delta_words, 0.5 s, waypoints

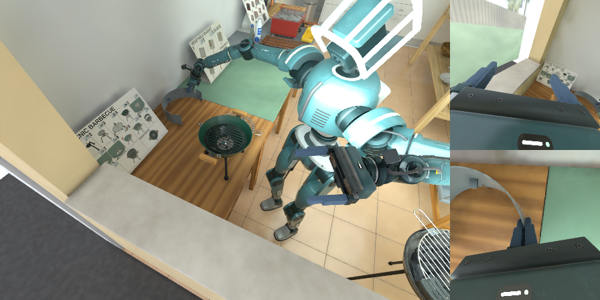R -239 869 1189, -45 89 6, 14 0 99, 4. L 181 410 256, -100 7 -2, -3 -1 100, 110. Base. Camera 941, 0 78 62, 100 0 0

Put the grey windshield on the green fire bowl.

R right 1 up 29 away 1 tipaway 0 close 4 L right 0 B500500500
